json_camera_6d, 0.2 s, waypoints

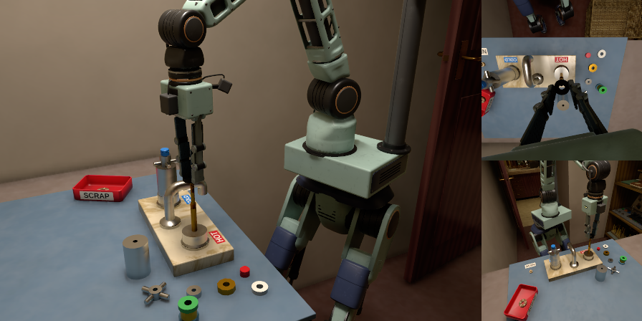R -103 17 881, 1 92 39, 65 29 -71, 32. Base. Camera 581, 0 -92 -39
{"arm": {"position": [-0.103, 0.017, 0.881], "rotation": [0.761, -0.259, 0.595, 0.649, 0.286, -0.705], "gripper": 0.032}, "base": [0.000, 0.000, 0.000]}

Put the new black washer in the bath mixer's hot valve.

{"arm": {"position": [-0.102, 0.042, 0.891], "rotation": [0.761, -0.260, 0.594, 0.648, 0.286, -0.705], "gripper": 0.001}, "base": [0.000, 0.000, 0.000]}
